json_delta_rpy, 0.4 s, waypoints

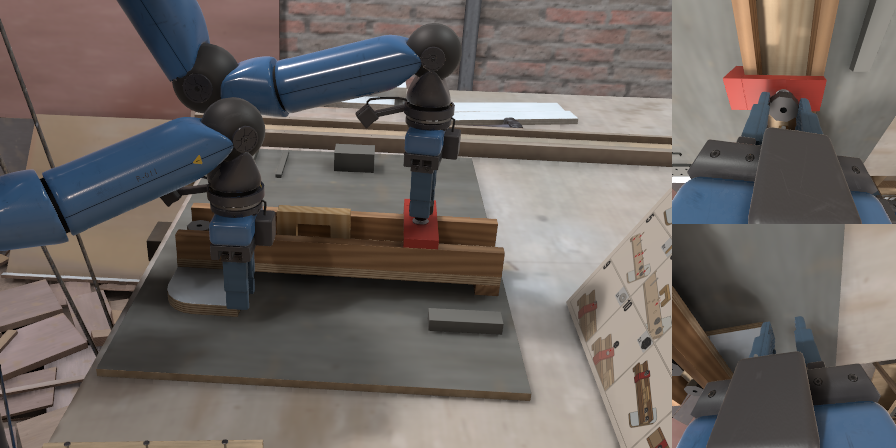R 360 40 879, 0 0 -100, 14 -99 1, 29. L 568 260 932, 1 0 -100, -3 -100 0, 36. Base. Camera 654 -749 1411, -19 87 -46, 98 22 2

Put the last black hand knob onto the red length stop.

{"right": {"position": {"x": 0.3, "y": -0.6, "z": -0.7}, "rotation": {"roll": 0.4, "pitch": 0.3, "yaw": 0.7}}, "left": {"position": {"x": -1.3, "y": 0.8, "z": -1.0}, "rotation": {"roll": 0.4, "pitch": 0.3, "yaw": -50.9}, "grip": 0.00}, "base": {"forward": -0.1, "left": 0.6, "turn_left": 0.0}}
